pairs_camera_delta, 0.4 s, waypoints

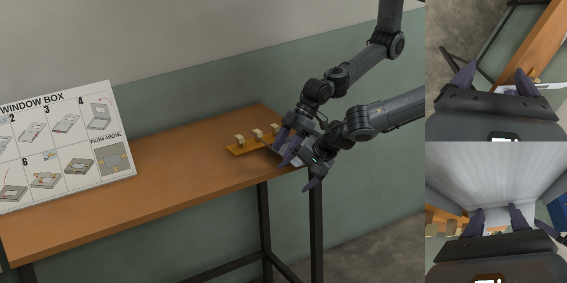R 213 27 1876, -50 86 7, 50 35 -79, 54. L 237 100 1775, -51 56 65, -71 -70 6, 85. Base. Camera 1709, -9 -89 -45

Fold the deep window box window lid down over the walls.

R: position x=+6 y=+5 z=+4 rotation rx=+0.5 ry=-0.2 rz=-1.1 grip=-1 | L: position x=-8 y=+28 z=+14 rotation rx=+0.6 ry=+2.6 rz=+1.1 grip=+1 | base forward=+0 left=+0 turn_left=+0.0
